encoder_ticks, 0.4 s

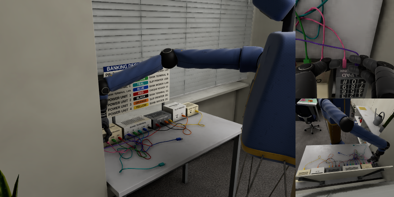R joints 91 2 -114 57 -64 11 83, 962 92 56, 9 6 -99, 40 91 10, 19, tips 0 -22 158, 15 20 160, -15 20 160. Torso joints 748. Camera 118 1081 721, 44 -85 -29, -89 -45 -2
3084,2068,746,2698,1325,2171,2989,19,0,-22,158,15,20,160,-15,20,160,748

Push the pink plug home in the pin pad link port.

3067,2063,745,2683,1332,2170,2982,19,0,-22,158,15,19,159,-15,19,160,748
